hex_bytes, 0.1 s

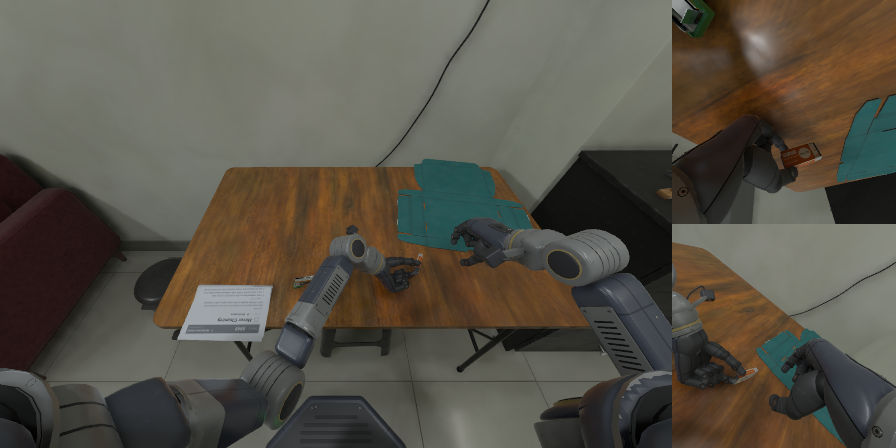R 290 469 335, -12 98 16, -15 -18 97, 23, tips 15 21 125, 15 74 126, 6 43 74, -10 40 66, -21 39 60. L 219 598 365, 98 10 18, 7 -98 19, 13, tips 16 -27 125, 15 -65 125, 7 -45 62, -11 -43 56, -22 -42 51. Base. Head 0 48. Camera 640, 0 74 67, 100 0 0

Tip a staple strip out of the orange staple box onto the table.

800800800800800800C2C8008008008008008008008008008008008008008008007FC80C8027D180B7FBFFF800800800800800800800800800800800800800800800800800800800800
